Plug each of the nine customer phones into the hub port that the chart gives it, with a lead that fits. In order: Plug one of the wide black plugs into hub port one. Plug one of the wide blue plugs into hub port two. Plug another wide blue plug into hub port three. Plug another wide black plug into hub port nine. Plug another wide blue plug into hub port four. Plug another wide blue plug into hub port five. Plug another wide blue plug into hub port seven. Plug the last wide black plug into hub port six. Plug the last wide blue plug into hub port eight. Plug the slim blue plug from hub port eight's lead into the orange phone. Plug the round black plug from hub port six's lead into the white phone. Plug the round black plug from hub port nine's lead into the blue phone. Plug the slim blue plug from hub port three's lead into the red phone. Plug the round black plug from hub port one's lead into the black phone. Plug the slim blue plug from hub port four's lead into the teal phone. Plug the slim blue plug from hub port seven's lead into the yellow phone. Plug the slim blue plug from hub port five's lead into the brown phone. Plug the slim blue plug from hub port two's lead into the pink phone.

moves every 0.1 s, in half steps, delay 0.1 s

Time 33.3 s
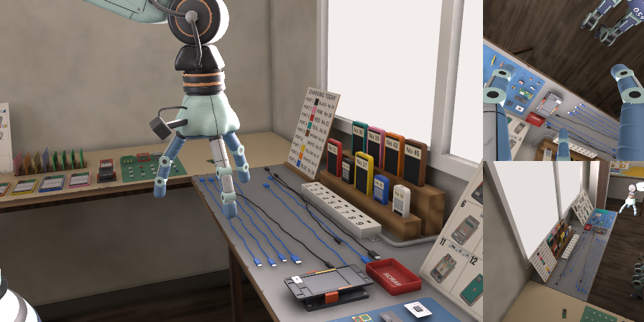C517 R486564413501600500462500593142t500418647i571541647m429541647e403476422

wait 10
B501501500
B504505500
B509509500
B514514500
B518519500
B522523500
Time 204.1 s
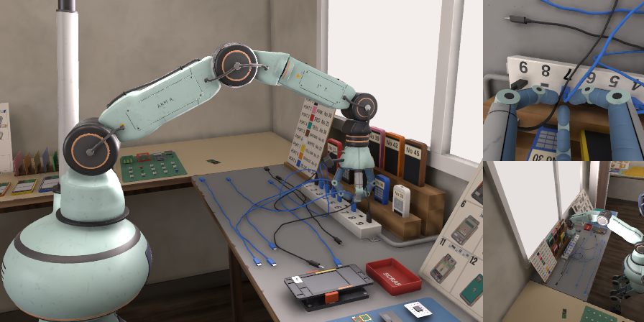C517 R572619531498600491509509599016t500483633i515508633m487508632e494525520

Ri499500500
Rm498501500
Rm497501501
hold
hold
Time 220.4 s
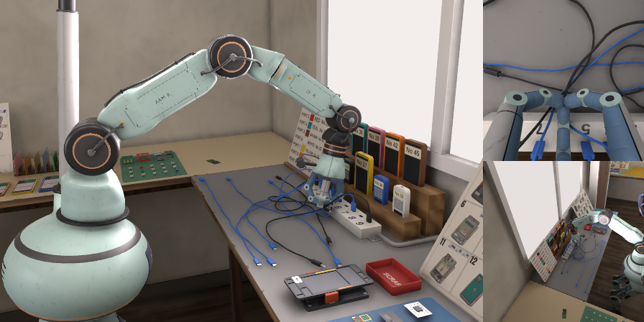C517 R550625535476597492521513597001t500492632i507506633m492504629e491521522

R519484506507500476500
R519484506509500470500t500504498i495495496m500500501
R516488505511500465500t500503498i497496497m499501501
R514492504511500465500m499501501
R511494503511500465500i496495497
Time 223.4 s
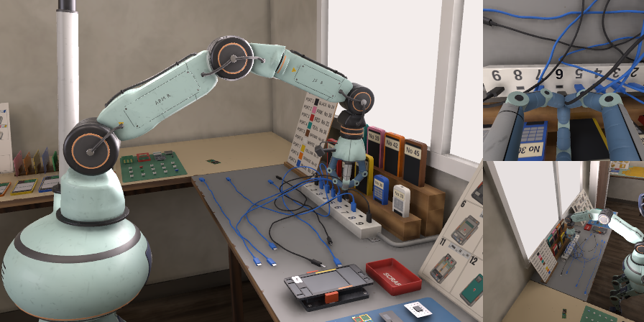C517 R567614541493600506523496597001t500494633i506507634m492505631e492521520

hold
hold
hold
hold
hold
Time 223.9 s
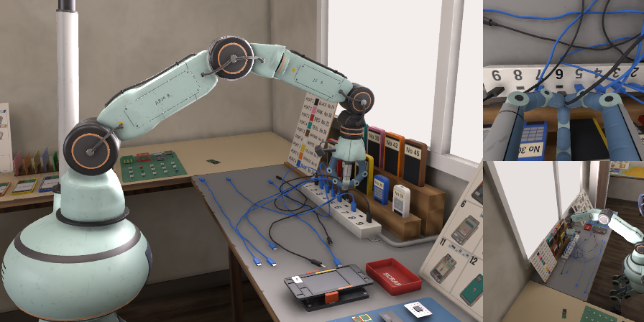C517 R567614541493600506523496597001t500494633i506507634m492505631e492521520

hold
hold
hold
hold
hold
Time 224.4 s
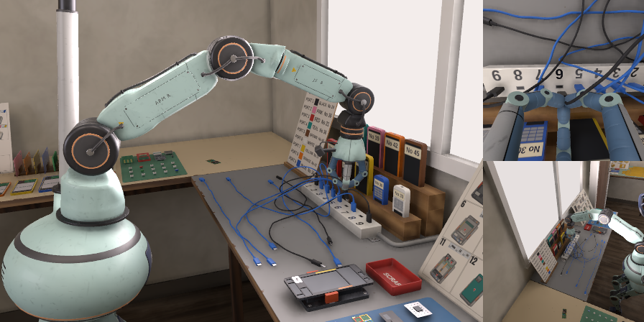C517 R567614541493600506523496597001t500494633i506507634m492505631e492521520

hold
R497504499
R496508497
R495508496
R494508497
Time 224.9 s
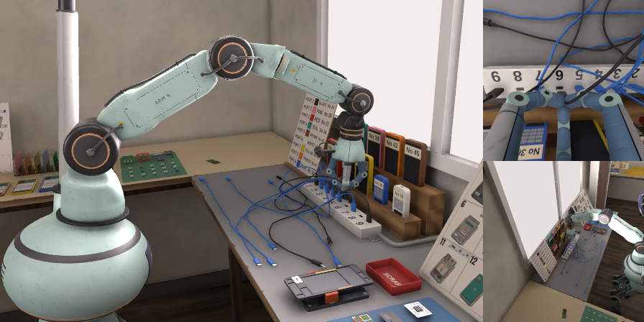C517 R567615541493600506523496597001t500494633i506507634m492505631e492521520

R496506497
R499506498
R500508500
R500508500
R500506500
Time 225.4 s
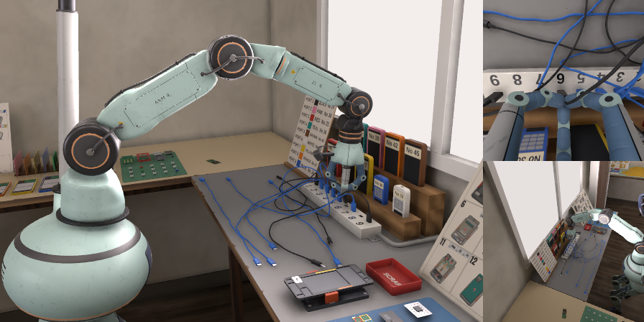C517 R566617540493600506523496597001t500494633i506507634m492505631e492521519

R500506500
R503504501
R507504501t500503498i496494496m501499499
R509504500t500504498i495494496m502499499
R511504499t500504497i494493495m502498498
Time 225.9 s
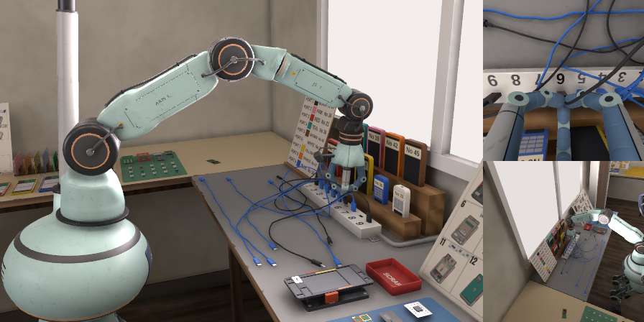C517 R567618540493600506523496597001t500494633i506507634m492505631e493522519

R511504499t500505497i493493494m503498498
R509506500m504498498
R504508500t500506496i492492493m504497497
R502512499
R502512499
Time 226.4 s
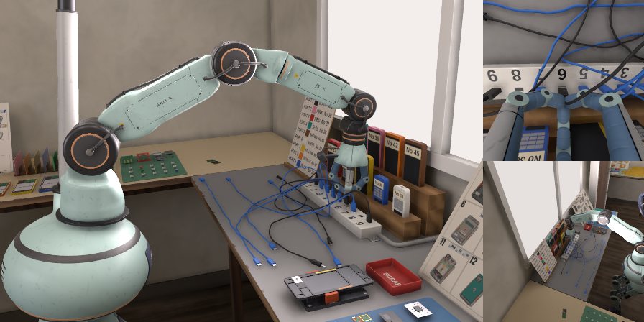C517 R569618540493600506523495597000t500494632i506507633m492504630e494524519

hold
hold
hold
hold
hold
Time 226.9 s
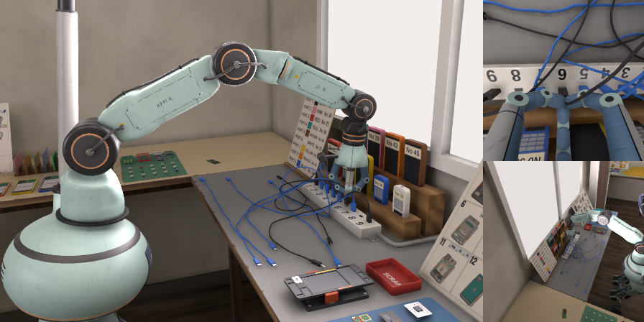C517 R569618540493600506523495597000t500494632i506507633m492504630e494525519

hold
hold
hold
hold
hold
